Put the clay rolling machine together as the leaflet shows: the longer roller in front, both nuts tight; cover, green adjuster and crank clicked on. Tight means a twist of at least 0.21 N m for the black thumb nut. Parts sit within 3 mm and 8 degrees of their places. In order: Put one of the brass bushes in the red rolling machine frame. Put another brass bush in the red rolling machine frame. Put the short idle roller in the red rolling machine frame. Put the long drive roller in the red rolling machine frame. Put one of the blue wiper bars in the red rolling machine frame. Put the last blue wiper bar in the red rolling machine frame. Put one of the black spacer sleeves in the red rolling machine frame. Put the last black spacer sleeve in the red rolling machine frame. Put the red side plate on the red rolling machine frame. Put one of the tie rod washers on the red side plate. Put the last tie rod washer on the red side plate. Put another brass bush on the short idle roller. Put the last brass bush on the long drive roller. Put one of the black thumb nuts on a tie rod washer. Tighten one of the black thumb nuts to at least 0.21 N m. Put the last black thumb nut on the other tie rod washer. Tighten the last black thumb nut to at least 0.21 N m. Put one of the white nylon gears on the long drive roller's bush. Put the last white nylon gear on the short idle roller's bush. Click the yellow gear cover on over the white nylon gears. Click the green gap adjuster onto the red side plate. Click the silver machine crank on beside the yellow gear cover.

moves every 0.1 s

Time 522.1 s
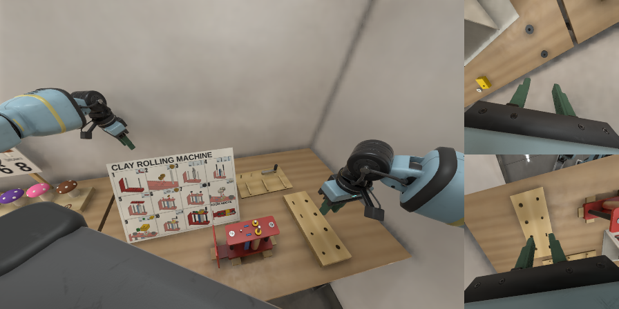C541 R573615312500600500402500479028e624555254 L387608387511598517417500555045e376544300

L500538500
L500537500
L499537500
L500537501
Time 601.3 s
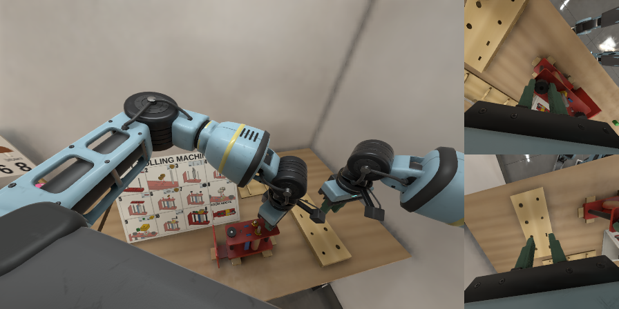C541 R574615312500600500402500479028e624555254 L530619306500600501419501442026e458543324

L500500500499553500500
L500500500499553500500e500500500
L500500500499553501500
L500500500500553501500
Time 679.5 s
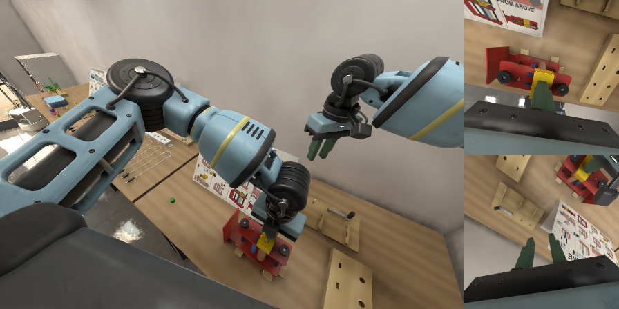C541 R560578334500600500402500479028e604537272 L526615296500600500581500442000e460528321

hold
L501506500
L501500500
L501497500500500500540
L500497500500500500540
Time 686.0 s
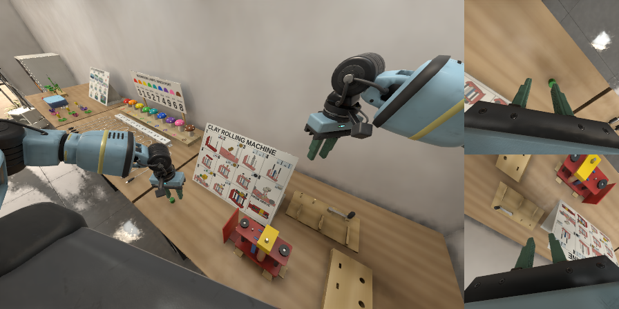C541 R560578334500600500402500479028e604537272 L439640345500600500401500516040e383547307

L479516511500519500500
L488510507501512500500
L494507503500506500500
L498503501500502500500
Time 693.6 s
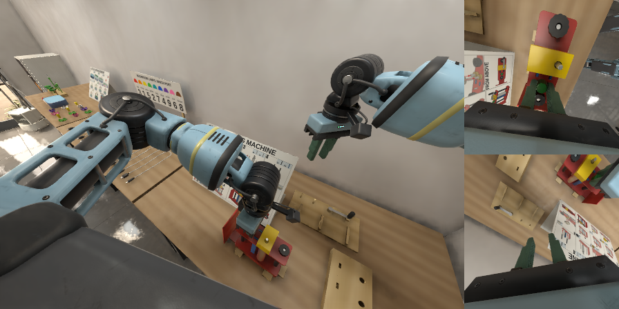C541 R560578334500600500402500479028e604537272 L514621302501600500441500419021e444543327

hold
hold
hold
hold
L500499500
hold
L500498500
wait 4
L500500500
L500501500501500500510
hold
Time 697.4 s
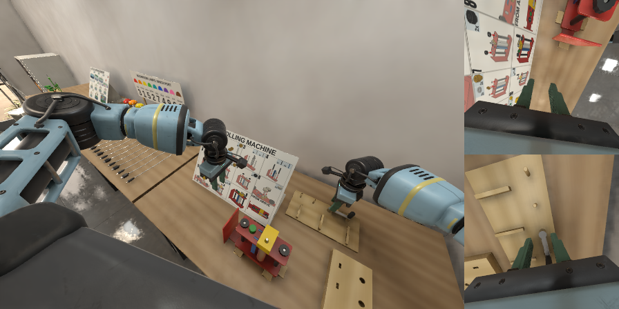C541 R602645334500600500556500583036e614570261 L487615340500600500441500419031e414542324

hold
R500500500
hold
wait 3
R500508500
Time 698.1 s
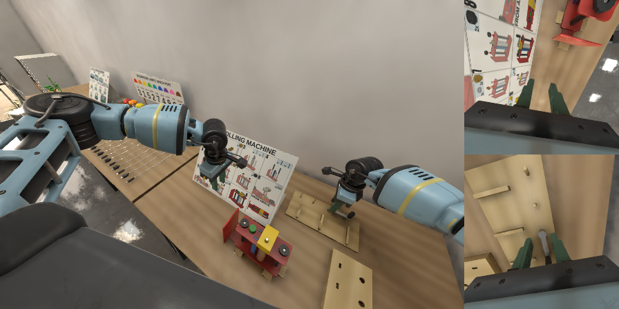C541 R602646334500600500556500583036e614570261 L487615340500600500441500419031e414542324

R501517501
R501520500
R500516500
R500509500
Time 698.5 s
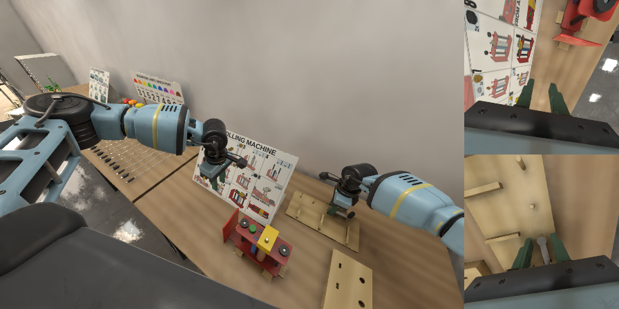C541 R602653334500600500556500583036e612574262 L487615339500600500441500419031e414542324

R500504500
hold
hold
R500500500500500500472
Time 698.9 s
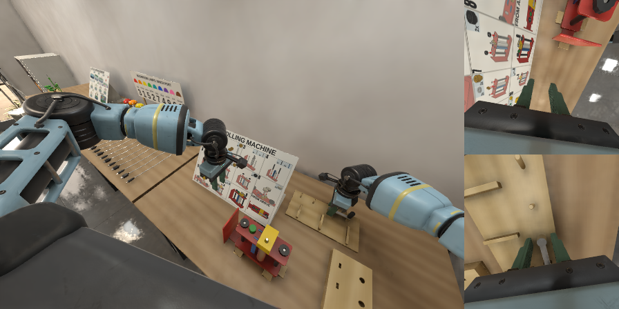C541 R602654334500600500556500583035e611574262 L487615340500600500441500419031e414542324

hold
hold
hold
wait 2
R500498500
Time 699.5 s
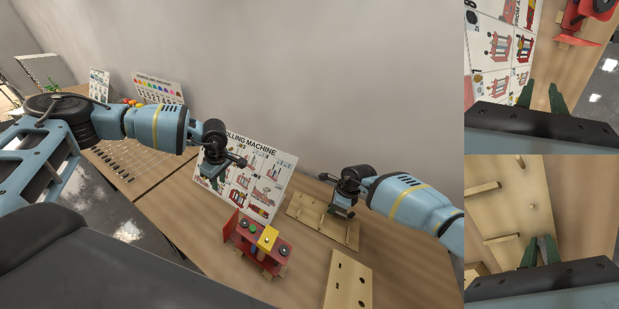C541 R602654334500600500556500583017e611574262 L487615340500600500441500419031e414542324

R500489500
R497479499
R487472493e513483494
R476467487e515481492 Le501497500
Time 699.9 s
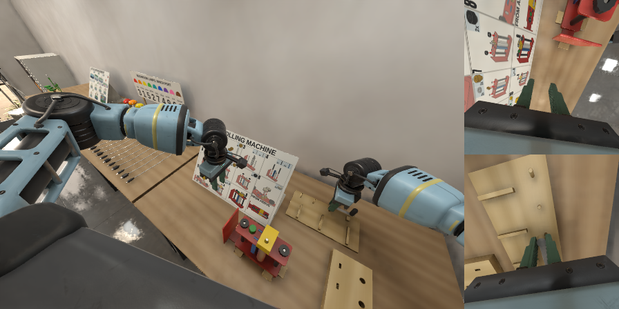C541 R598644332500600500556500583017e615570260 L487615339500600500441500419031e414542323

R465465481500501500500e514482491
R457465477
R452469473
R451471473
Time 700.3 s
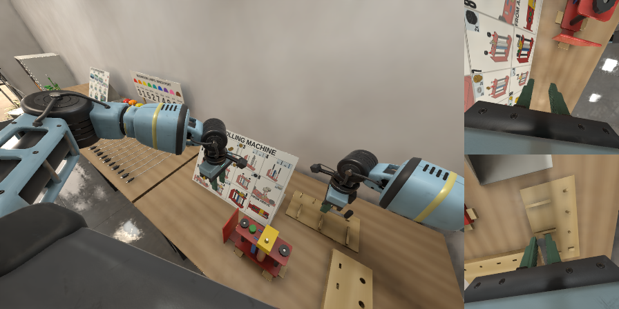C541 R579629322500600501556499583017e620563257 L487615339500600500441500419031e414541323

R449473473500501500500
R449474473
R448475472
R448476472499501501500
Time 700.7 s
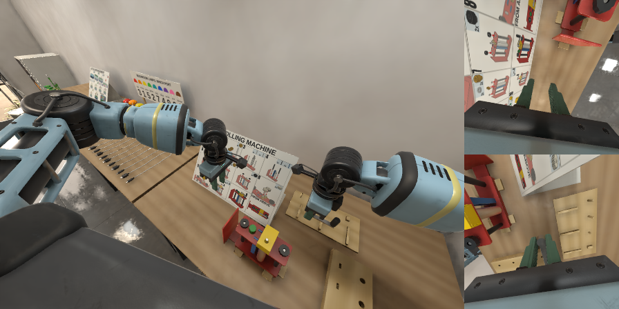C541 R556618310500600501557499582017e617559260 L487615339500600500441500419031e414541323

R447478472
R448479472
R448481472500501500500
R452486474e471492522
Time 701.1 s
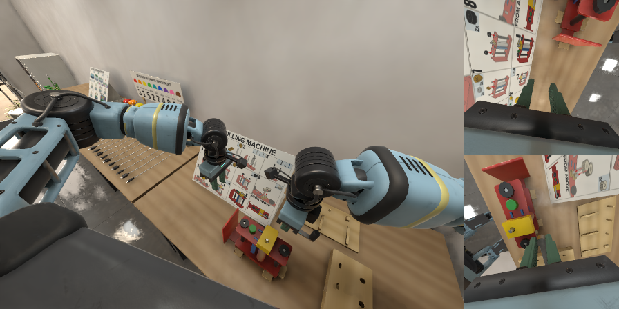C541 R534609298500600502559499581017e608556269 L487615339500600500441500419031e414541323

R460491478
R471497484
R482503491
R492505496
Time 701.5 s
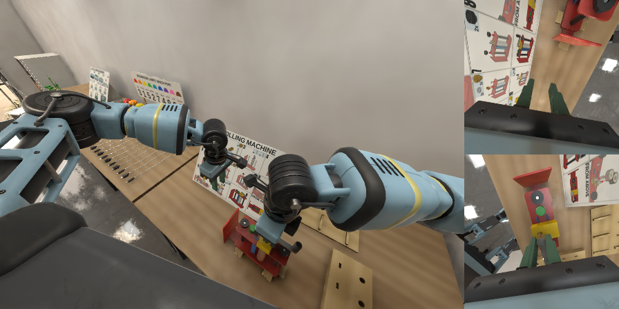C541 R523609292500600501559499581017e599555276 L487615340500600500441500419031e414541324

R498504499
hold
hold
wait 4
R500501500
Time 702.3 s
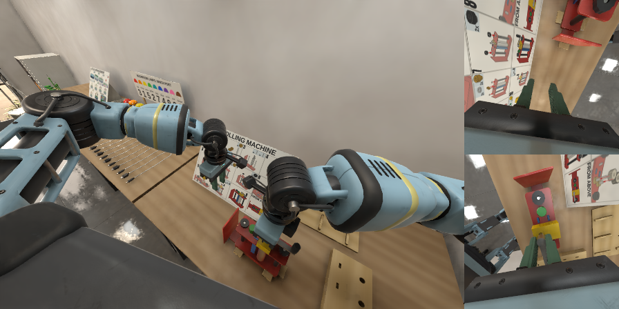C541 R523609292500600501559499581017e598556276 L487615340500600500441500419031e414541324

R500503499499501500500
R500504499
R500504499
R500504499
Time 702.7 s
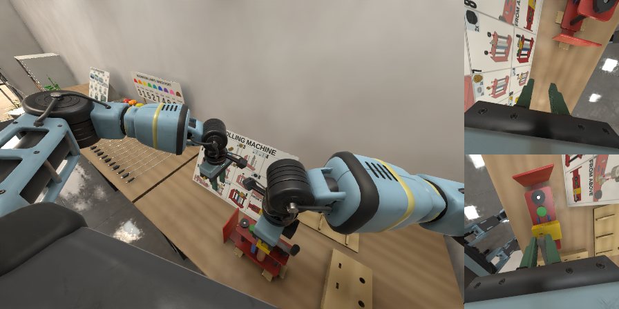C541 R523611292500600501559500580017e598557276 L487615340500600500441500419031e414541324

R500504500
R500505500
R500505500
R500505500
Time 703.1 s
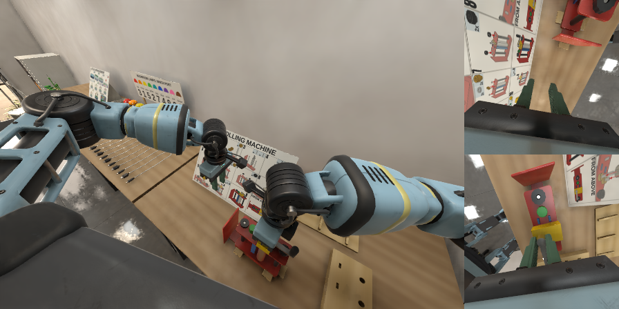C541 R523613291500600500559500580017e598558276 L487615340500600500441500419031e414541324

R500505500
R500505500
R500505500
R500504500
hold
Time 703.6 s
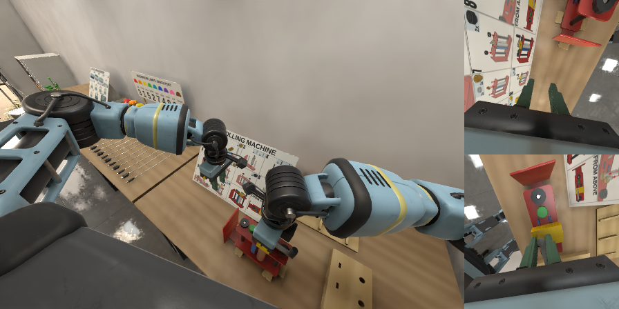C541 R523615292500600500559500580017e598559276 L487615340500600500441500419031e414541324

hold
R500502501
R500501501500500500513
hold
R500501500
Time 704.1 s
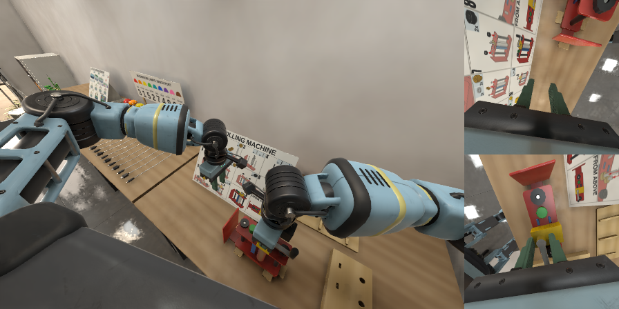C541 R523615292500600500559500580030e598560276 L487615339500600500441500419031e414541324

hold
R500499500
R500495500
R500491500
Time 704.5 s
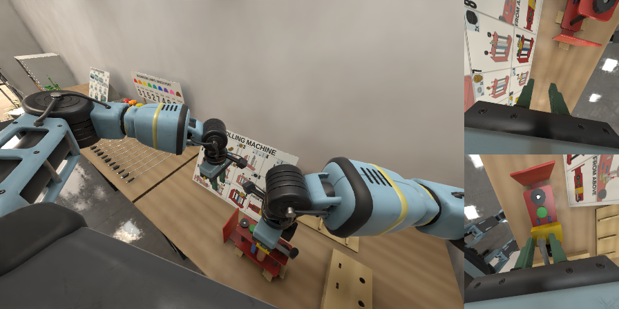C541 R523614291500600500559500580030e598559276 L487615340500600500441500419031e414541324

R500490500
R500492500
R500495500
hold
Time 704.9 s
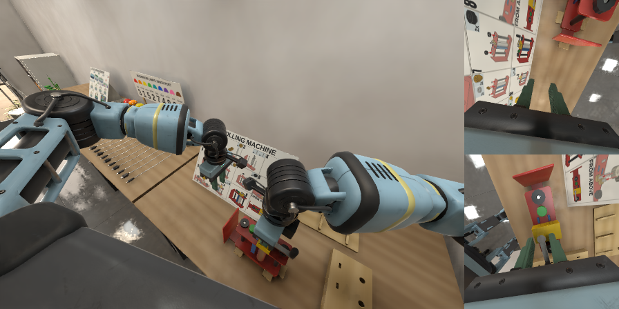C541 R523611292500600500559500580030e598557276 L487615340500600500441500419031e414541324

hold
R500500500499500500470
hold
hold
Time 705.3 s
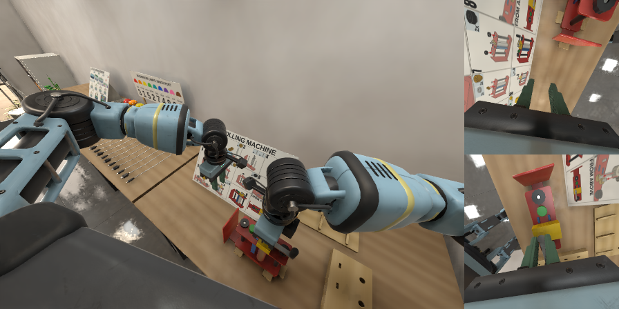C541 R523611292500600500559500580007e598557276 L487615340500600500441500419031e414541324

hold
hold
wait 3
R500501500
R500503500
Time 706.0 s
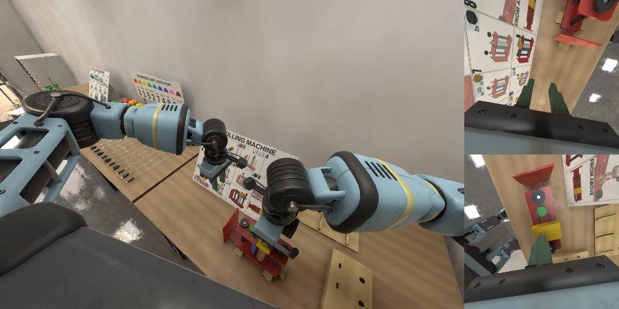C541 R523611292500600500559500580000e598557276 L487615340500600500441500419031e414541324

R500504500
R500504500
R500504500501500500500
R500505499
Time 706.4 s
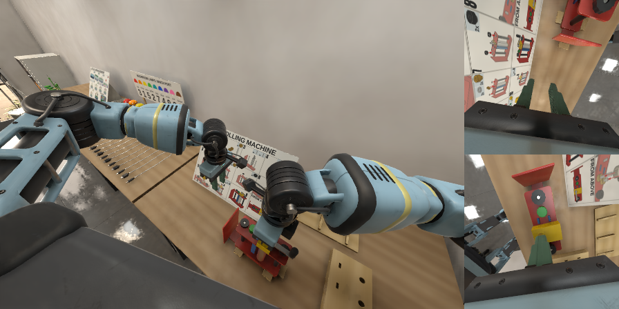C541 R523612292500600501559500580000e598558276 L487615340500600500441501419031e414541324

R500506499
R500508500
R500510500
R500511499
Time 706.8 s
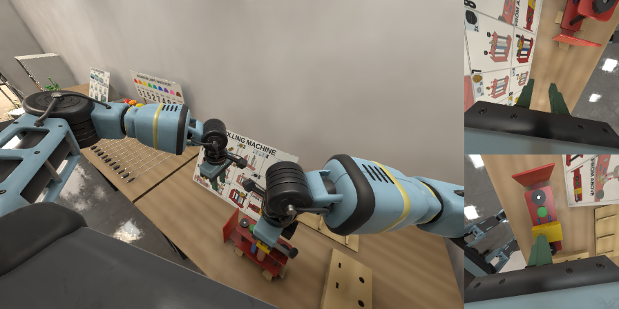C541 R522612292500600501559499580000e598558276 L487615340500600500441500419031e414541324

R500511499
hold
hold
R500504499
R500498499500500501534
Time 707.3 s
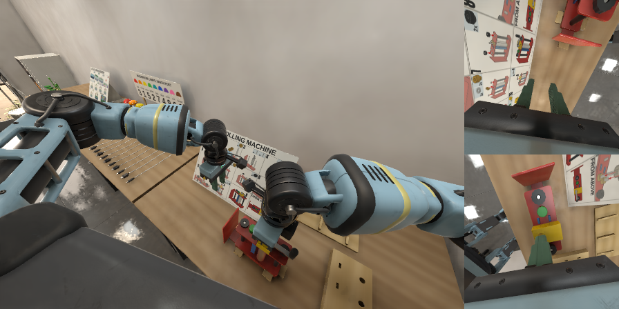C541 R522612291500600500560500580000e598558276 L487616339500600500441500419031e414541324

R500497499
hold
R500499500
hold
hold
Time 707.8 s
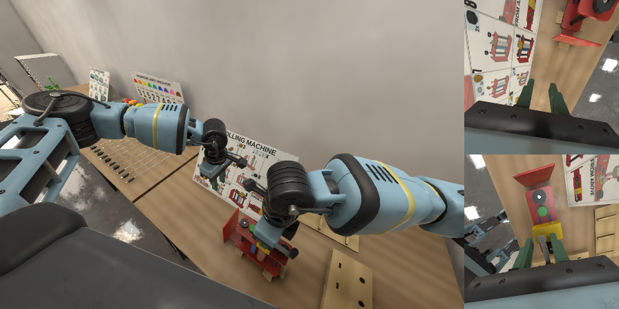C541 R522611291499600501559500580034e598558276 L487615340500600500441501419031e414541324

R500501500
R500504500
R500508500
R501509500
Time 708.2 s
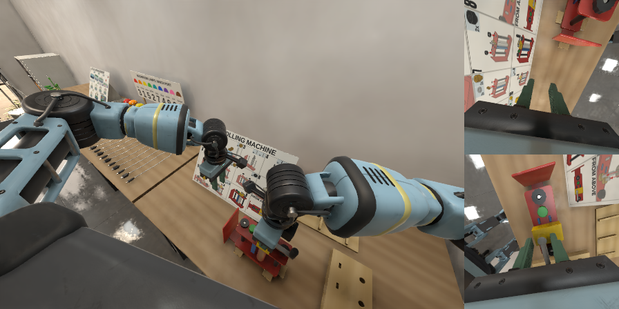C541 R522614291499600501559500580034e598559276 L487615340500600500441501419031e414541324

R501508500
R500505500
hold
hold
R500501500500500500474
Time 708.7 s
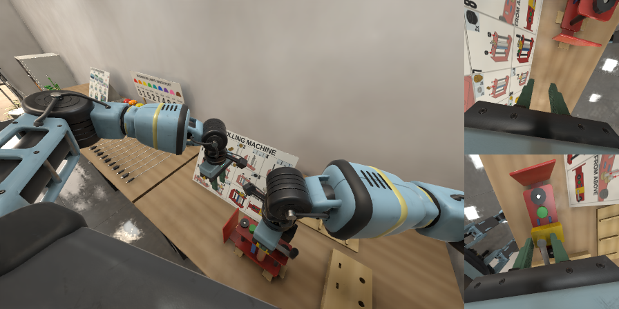C541 R523615291499600501560500580034e599560276 L487615340500600500441500419031e414541324

hold
hold
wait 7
R500499500
R500498500
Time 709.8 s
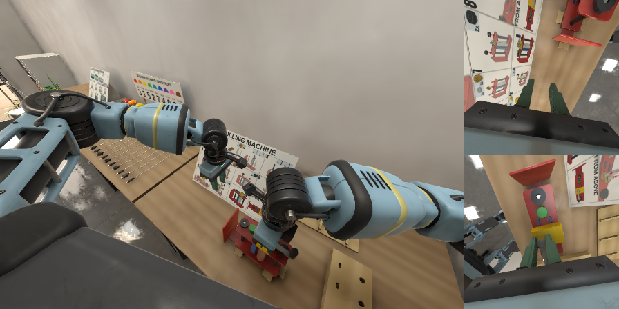C541 R523616291499600501560500580017e599560276 L487615340500600500441500419031e414541324

hold
hold
R500499500
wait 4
R500500500
R500501500500500500533
hold
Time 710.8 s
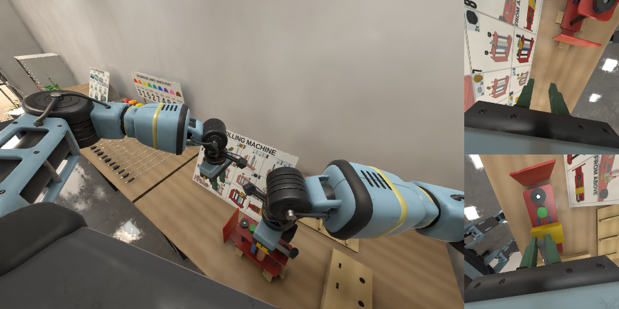C541 R523615291499600501559500580022e599560276 L487615340500600500441500419031e414541324

hold
hold
hold
hold
R500499500
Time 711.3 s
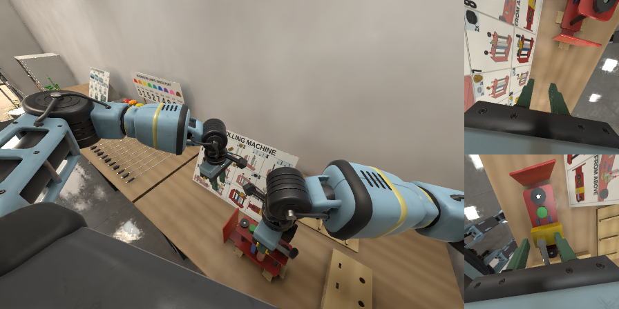C541 R523615291499600501560500580050e599560276 L487615340500600500441500419031e414541324

R501492499
R503482497
R507471495
R510463493499500499500
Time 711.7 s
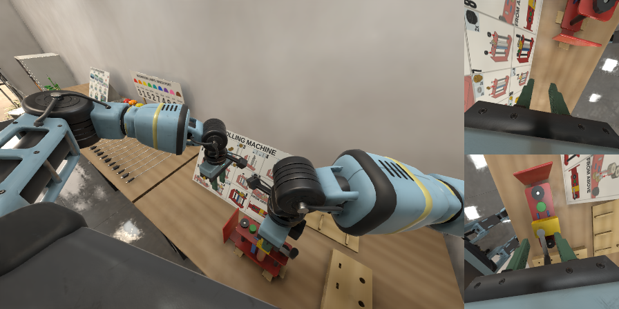C541 R525606290499600501560500580050e600556275 L487615340500600500441500419031e414541324

R512460491e510474495
R512462490e511474494
R510470492
R508479494
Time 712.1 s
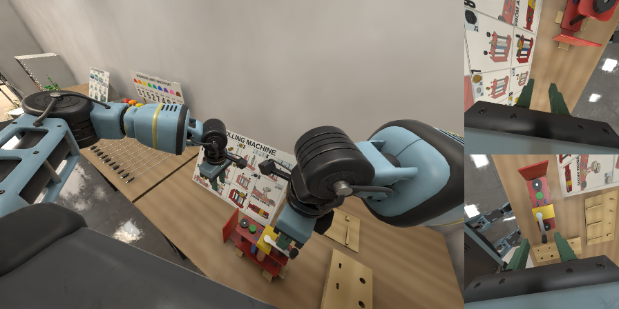C541 R529591286500600500560500580050e604546272 L487615339500600500441500419031e414541324

R505486497
R503492498
hold
hold
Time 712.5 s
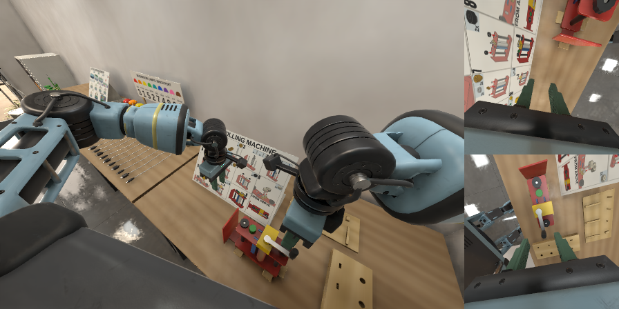C541 R531587285500600500560500580050e606543271 L487615339500600500441500419031e414541323

R500500500
hold
hold
hold
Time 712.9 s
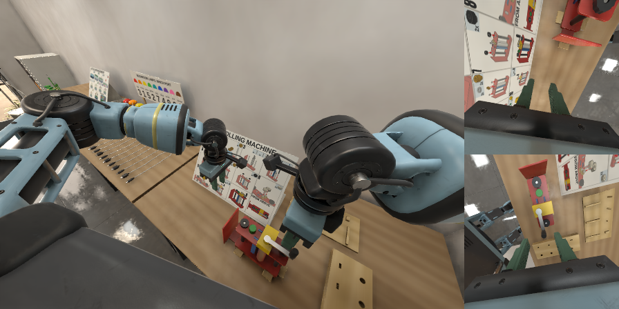C541 R531587285500600500560500580050e606543271 L487615339500600500441500419031e414541323

hold
hold
hold
hold
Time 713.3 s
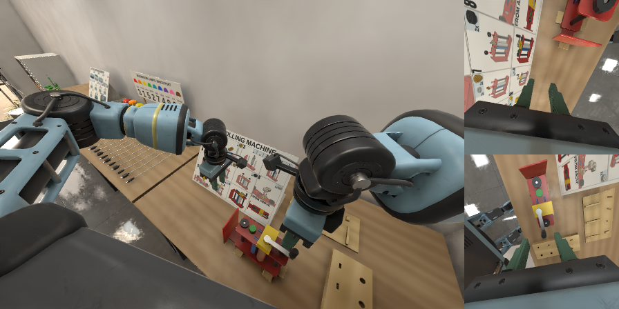C541 R531587285500600500560500580050e606543271 L487615339500600500441500419031e414541323

done
